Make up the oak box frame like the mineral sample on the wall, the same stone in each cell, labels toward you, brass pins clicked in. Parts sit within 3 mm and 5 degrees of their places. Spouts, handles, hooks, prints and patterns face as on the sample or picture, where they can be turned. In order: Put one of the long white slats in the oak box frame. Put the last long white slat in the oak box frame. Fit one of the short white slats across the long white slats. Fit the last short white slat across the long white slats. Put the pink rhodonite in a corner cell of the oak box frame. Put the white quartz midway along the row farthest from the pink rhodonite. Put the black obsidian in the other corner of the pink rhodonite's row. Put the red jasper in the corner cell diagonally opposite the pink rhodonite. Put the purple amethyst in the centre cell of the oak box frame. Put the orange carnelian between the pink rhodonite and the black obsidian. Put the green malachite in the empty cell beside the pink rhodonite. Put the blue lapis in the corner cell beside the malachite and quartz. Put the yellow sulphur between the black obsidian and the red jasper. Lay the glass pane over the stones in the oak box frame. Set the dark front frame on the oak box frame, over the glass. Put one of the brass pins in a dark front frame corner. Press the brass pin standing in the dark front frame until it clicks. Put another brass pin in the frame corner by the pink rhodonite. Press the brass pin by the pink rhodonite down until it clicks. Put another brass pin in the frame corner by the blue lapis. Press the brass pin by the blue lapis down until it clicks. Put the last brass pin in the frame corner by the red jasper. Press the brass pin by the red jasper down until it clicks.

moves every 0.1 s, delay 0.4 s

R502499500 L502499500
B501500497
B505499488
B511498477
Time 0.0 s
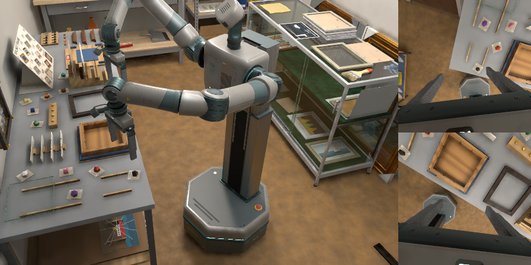C539 R404739640500600500435500576128e426643718 L431737516500600500435500576128e516680513

B517497465
B521496455
B525494446
B528493438
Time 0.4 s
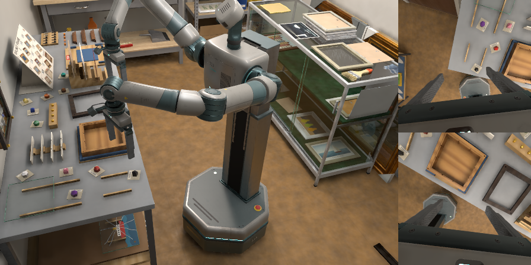C539 R403739643500600500436500577128e426643719 L427736518500600500437500577128e513680513

B531493431
B533492426
B535491423
B536491422
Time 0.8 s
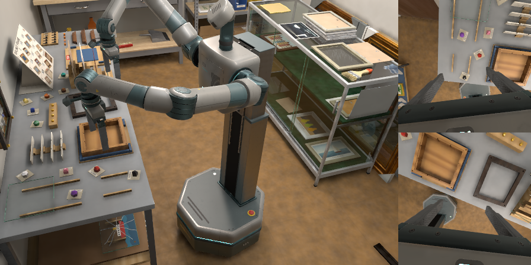C539 R394740660500600500448500586128e428643731 L400737533500600500448500586128e488680516

B535492423
B534492425
B532492429
B529493435
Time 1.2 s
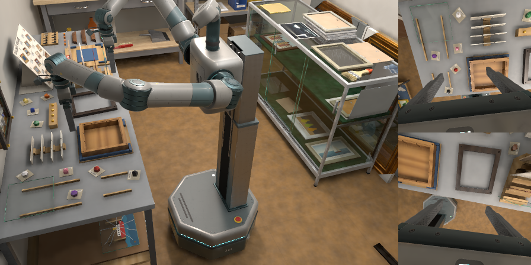C539 R387739690500600500469500595128e436643751 L364737565500600500469500595128e447680527

B525494443
B522495452
B517497462
B512498472
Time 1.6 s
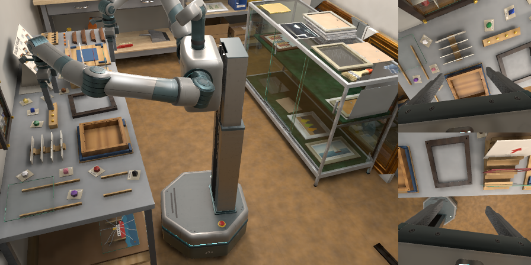C539 R386740719501600500490500600128e448643768 L337737603501600500491500600128e408680548

B507499484
hold
hold
hold
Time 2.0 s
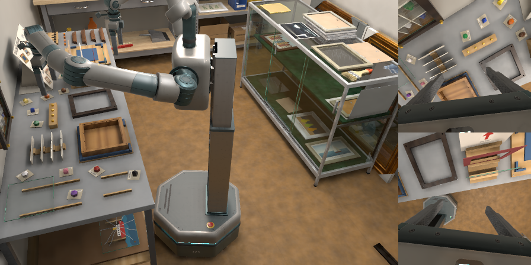C539 R389740738501600499504500600128e458643779 L324737629500600499504500600128e385680567

hold
hold
hold
hold
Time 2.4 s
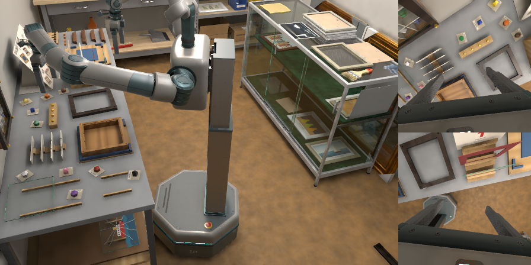C539 R390739739500600500506500600128e460643780 L323736632500600500506500600128e382680570

hold
L504499493500498505500
L507499487500496510500
L510499479501493516500
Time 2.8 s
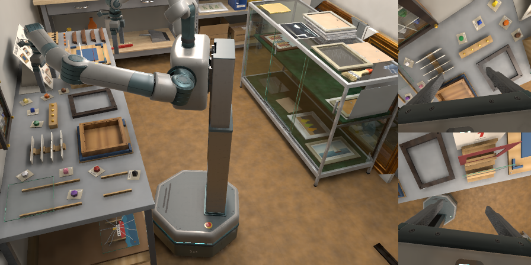C539 R390740740501600500506500600128e460643780 L323737632500600500506500600128e382680571

L513498473501492519500
L515498471500491521500
R501499499 L515497471500491522500
L515497471499491522500
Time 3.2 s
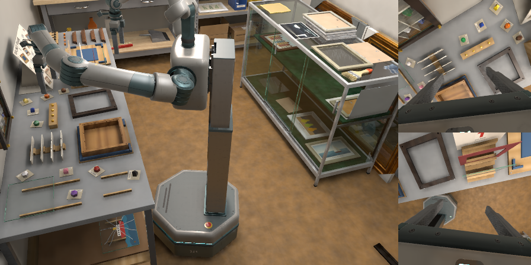C539 R390740740501600500506500600128e460643780 L324737630493600499503501600128e383679566

L515497470498491522500e518491466
L515496470497491521500
L515496470497491521500
L516495469496490521500
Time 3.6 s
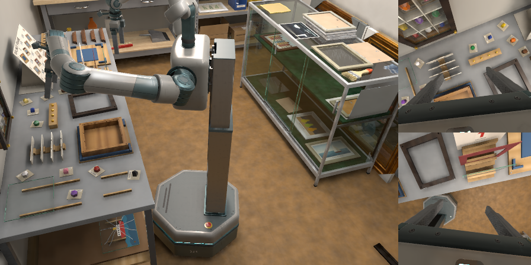C539 R390739739500600500506500600128e460643780 L329736619467594497491500600128e389676547

L515495470495491520500
L513496475495492517500
L510497481496494513500
L506498489
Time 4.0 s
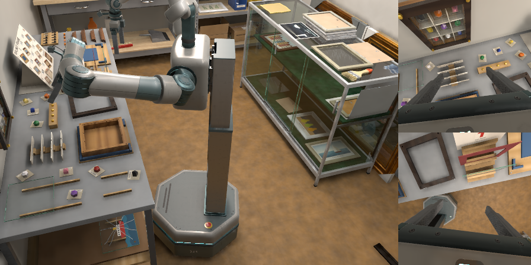C539 R390740739501600500506500600128e460643780 L334735609443582489480500598128e395673536

L503498495499498503500
L502499498
hold
hold
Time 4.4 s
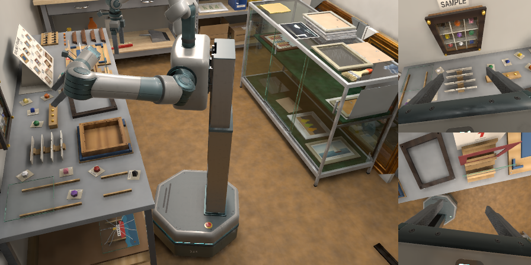C539 R390740739500600500506500600128e459643780 L338734601429568479471500596128e397673532

hold
hold
L502499499
hold
L502498499
Le501497500
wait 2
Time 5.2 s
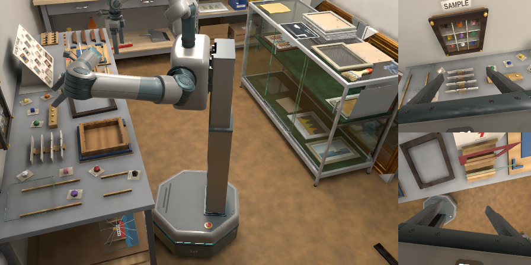C539 R390740739500600500506500600128e459643780 L338734600429567478470500596128e397673532

L501507499501507497460
L500515498502514493460
L500525496502522488460
L500531495502527485460
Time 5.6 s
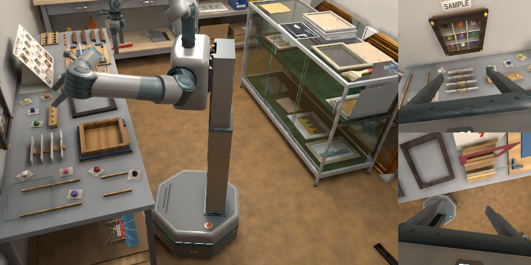C539 R390740739500600500506500600128e459643780 L338734600429567478471500596128e398672532

L500535495501531484460e520524463
L500535496500532484475
L501535495497533484500
L502535495496532484500
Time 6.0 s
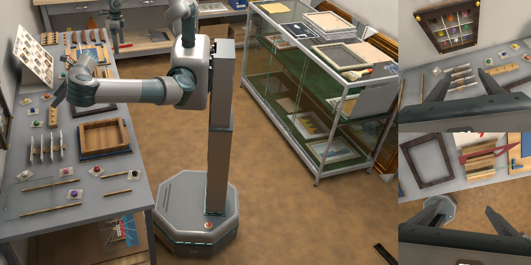C539 R390740740500600500506500600128e459643780 L338740600433574492488501599066e401676525

L502535493494532484500
L502535492493532485500
L502534491491533486500
L502534490489533487500
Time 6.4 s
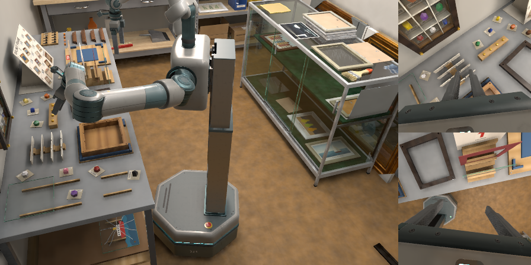C539 R390739739500600500506500600128e460643780 L338753598451586513527501596026e407684513

L502534489487533488500e479510522
L502533488487532489500
L501532488486532491500
L500531488486530492500
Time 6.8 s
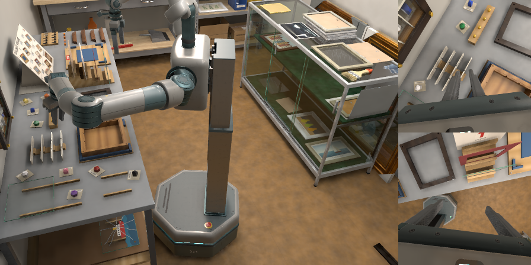C539 R390740739500600500506500600128e460643780 L338766595475595520563500578026e405690513

L500528490488524495500
L500522493491517497500
L500513496495509499500
hold
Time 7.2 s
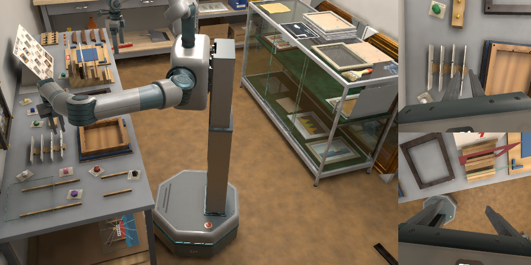C539 R390740739500600500506500600128e459643780 L338778591495599510588500548026e398694520

hold
hold
L501511500
L501522501e495510506
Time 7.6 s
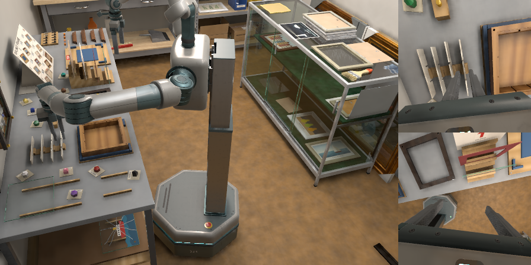C539 R390740739500600500506500600128e460643780 L338785589500600500596500529026e393697527

L501529500
L500525500
L501516500
hold
hold
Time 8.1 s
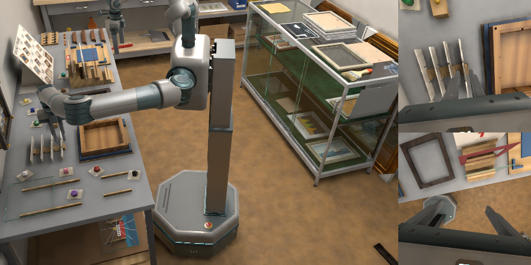C539 R390740739500600500506500600128e460643780 L338789589500600500596500529026e393699527

hold
L501499499500500500474
hold
hold
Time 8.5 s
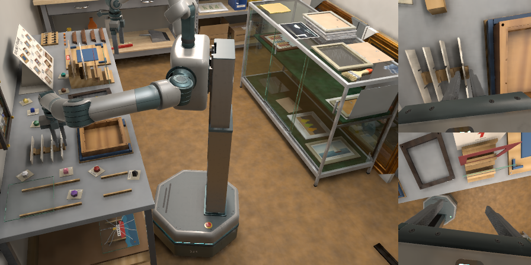C539 R390740739500600500506500600128e460643780 L338796589500600500596500529026e392702528

hold
hold
hold
L501489500
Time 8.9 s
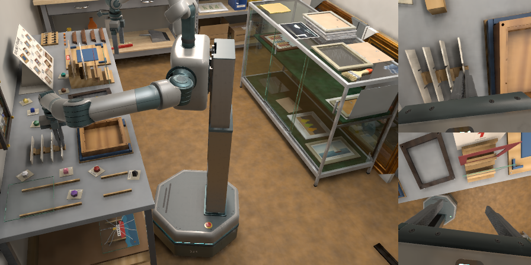C539 R390740739500600500506500600128e460643780 L338796589500600500596500529003e392702528

L501478500
L502464500
L507458501e505478497
L523465506e507479494
L541478512e509482491
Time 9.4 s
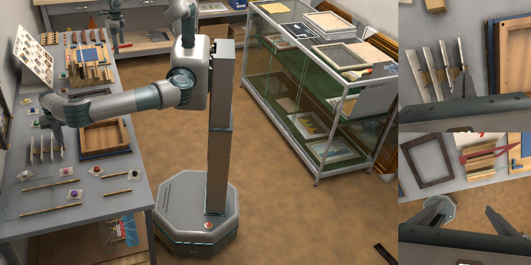C539 R390740739500600500506500600128e460643780 L338795589500600500596500529003e392702528

L555491516
L560497517
L561499517
L561500518e504496495
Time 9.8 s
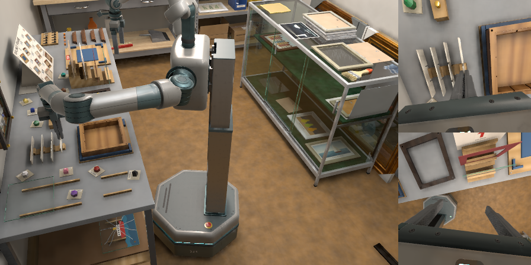C539 R390739739500600500506500600128e460643780 L340783590500600500596500529003e394695526

L561500518e502495498
L561500518e500494501
L560500517
L557501516
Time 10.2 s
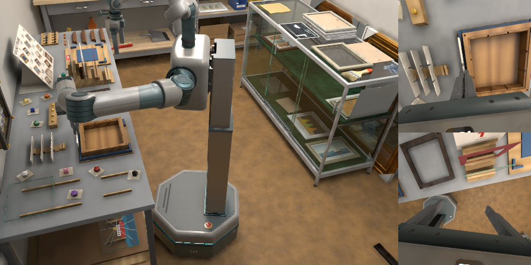C539 R390740739500600500506500600128e460643780 L360781595499600500596501529003e398692522

L543506512
L527512508
L513511504
L505506501
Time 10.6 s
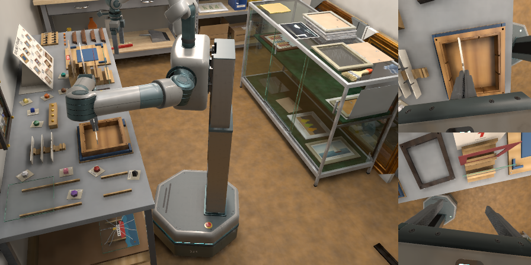C539 R390740739501600500506500600128e459643780 L381781602499600500596501529003e398689522

hold
hold
hold
L501501499
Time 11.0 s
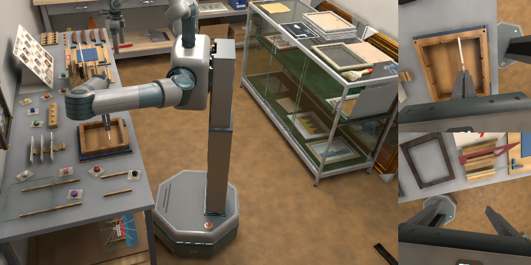C539 R390740739500600500506500600128e459643780 L393784605500600500596500529003e396691525

L500503500
L500505500
L500506500
L501506500
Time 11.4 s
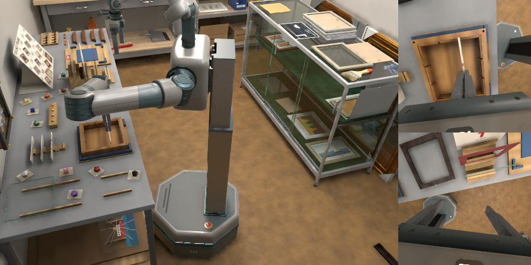C539 R390740739500600500506500600128e459643780 L393784605500600500596500529003e396691525

L501506499
L501506499
L501506499
L501506500
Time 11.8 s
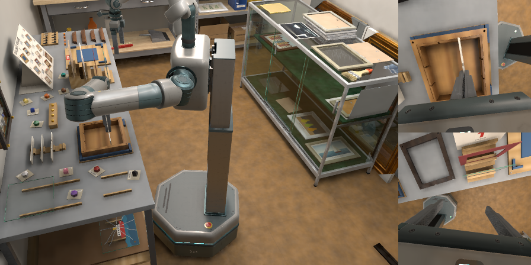C539 R390740739500600500506500600128e459643780 L393786606500600500596500529003e395693525

L501507500
L501507500
L501506500
L501506500e498502502
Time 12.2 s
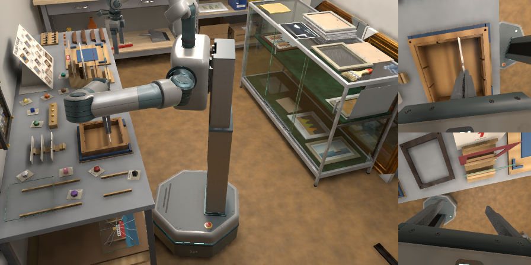C539 R390740739500600500506500600128e460643780 L393788605500600500596500529003e395694525

L501506500
L501506499
L501506499
L501505499
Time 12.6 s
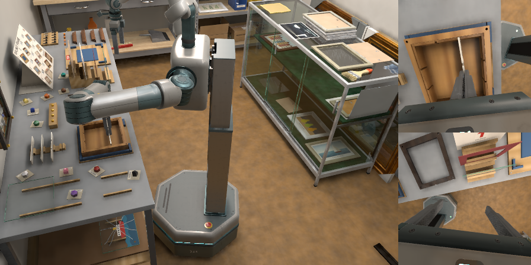C539 R390740739500600500506500600128e460643780 L393791606500600500596500529003e394696525

L501499499
hold
hold
hold
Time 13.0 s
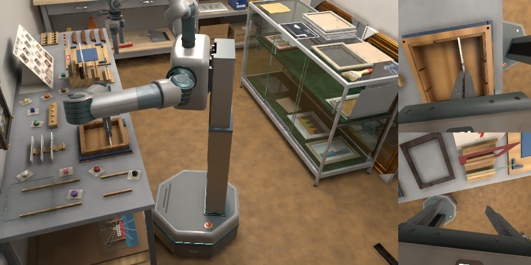C539 R390740739500600500506500600128e459643780 L393793606500600500596500529003e394697526

L501499500
hold
hold
hold
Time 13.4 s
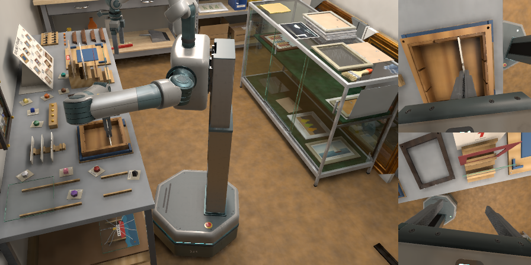C539 R390740739501600500506500600128e459643780 L393793605500600500596500529003e394697526

L500500500
hold
L500501499
hold
L502501498
hold
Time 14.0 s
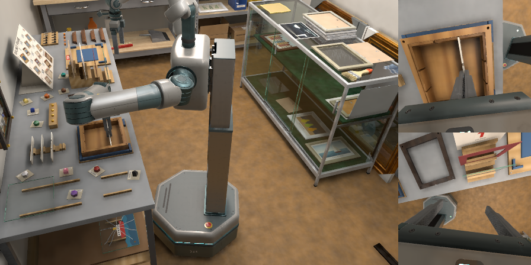C539 R390740739500600500506500600128e459643780 L393793606500600500596500529003e394697526

L502501499
L501501500
hold
hold
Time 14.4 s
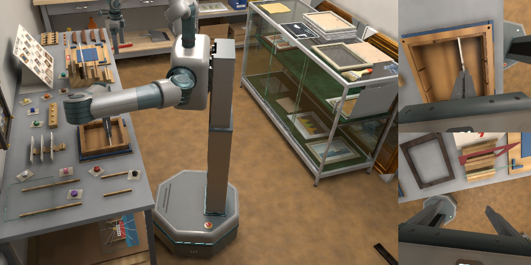C539 R390740739500600500506500600128e459643780 L392794605500600499596500529003e394697526

hold
L501501500
L501502500
hold
hold
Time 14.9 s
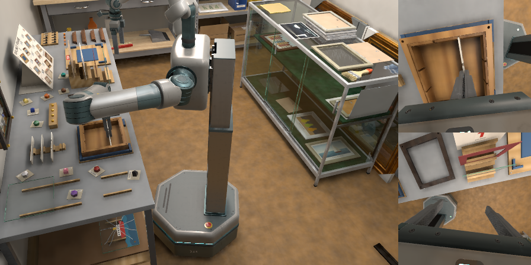C539 R390740739500600500506500600128e459643780 L392794605500600499596500529003e394697527

L501499499500500500500
L501499500501500500500
hold
hold
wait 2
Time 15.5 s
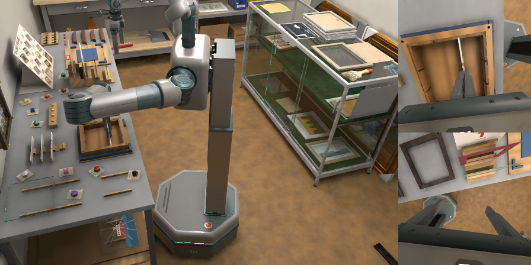C539 R390740739500600500506500600128e459643780 L392794605500600499596500529003e393697527

L501500500500500501517
L501500500501500501500
hold
hold
L501498499
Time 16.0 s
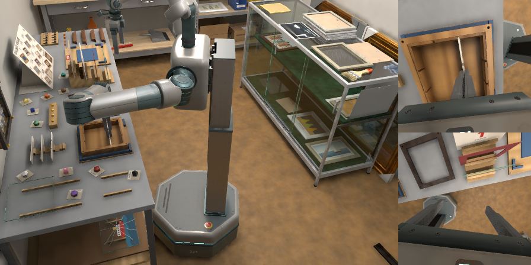C539 R390740739500600500506500600128e459643780 L393794606500600499596500529003e394697526

L501488499
L500477499500500500506
L489471496
L474472492
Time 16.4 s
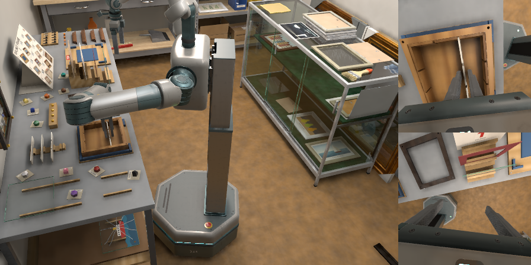C539 R390740739500600500506500600128e459643780 L392794606500600500596500529020e394698526

L458481486
L447490483e505497494
L441497481e502501497
L439499480e499502501
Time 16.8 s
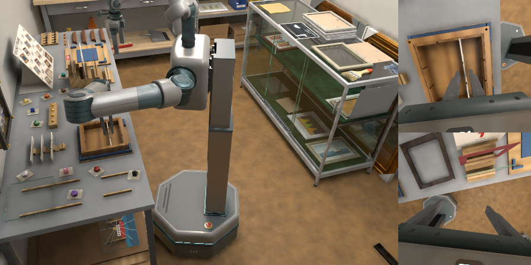C539 R390740739500600500506500600128e459643780 L391788605500600500596500529026e395694525

L439500480
L440500480
L440500481
L439499481
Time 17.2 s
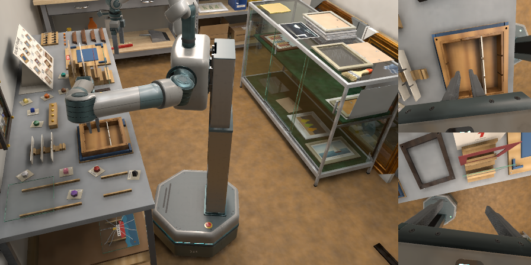C539 R390740739500600500506500600128e459643780 L374783600500600500596500529026e398692522

L439499481e487507518
L442500482e486506521
L453503485
L467506490
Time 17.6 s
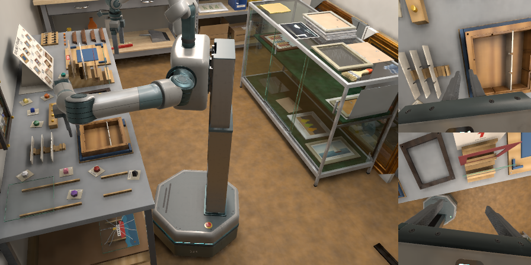C539 R390740739500600500506500600128e460643780 L352783593501600500596499529026e396694523

L483506494
hold
L499500499
hold
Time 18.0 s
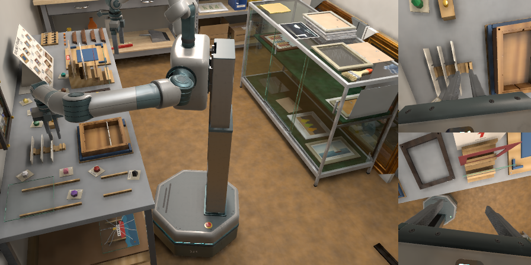C539 R390740739500600500506500600128e460643780 L331784587501600501596499529026e392696529

hold
hold
hold
L501511500
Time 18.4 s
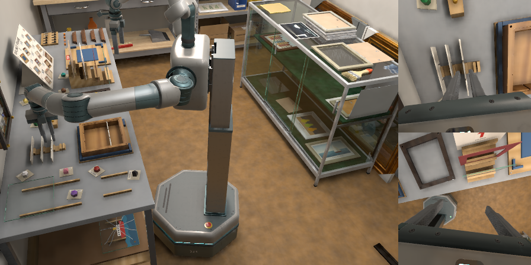C539 R390740739500600500506500600128e460643780 L327785585500600500596500529026e391698531

L501522500
L501528500
L501525500
L501516500
hold
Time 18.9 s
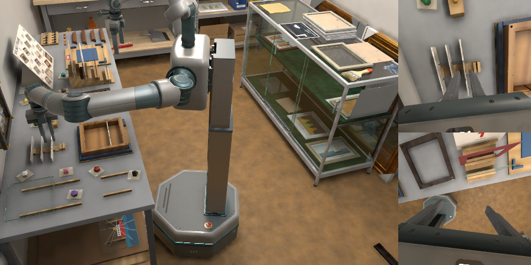C539 R390740739500600500506500600128e460643780 L327786585500600500596500529026e390699531

hold
hold
L502499499500500500474
hold
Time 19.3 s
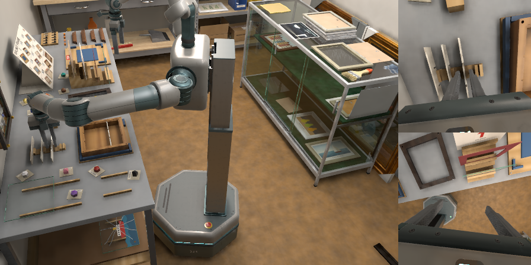C539 R390740739500600500506500600128e460643780 L327795585500600500596500529026e390704532

hold
L501499500
hold
hold
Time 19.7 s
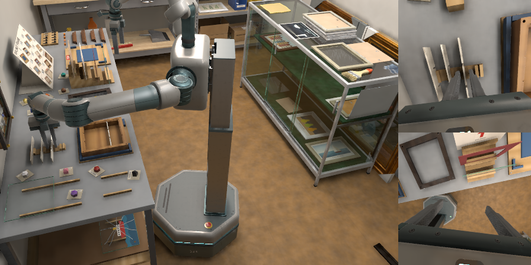C539 R390740739500600500506500600128e460643780 L327796585500600500596500529022e390704532

hold
L501488500e499492503
L502476500
L505461501
L513455503
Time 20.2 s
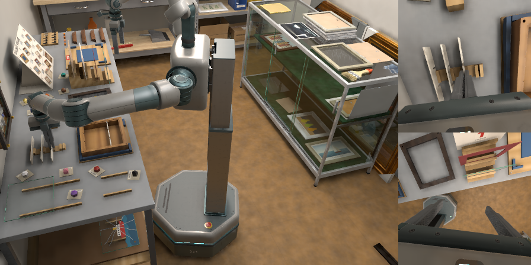C539 R390740739500600500506500600128e460643780 L327796585500600500596500529003e390704532

L531465508
L549482514e512485484
L562495517e512488484
L566498519e511490486
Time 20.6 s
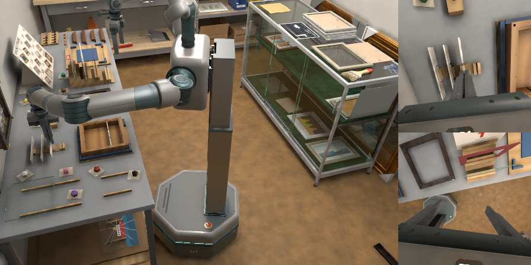C539 R390740739501600500506500600128e460643780 L328787586500600500596500529003e390700531

L567500520e509493489
L567500520
L566500520
L563501519
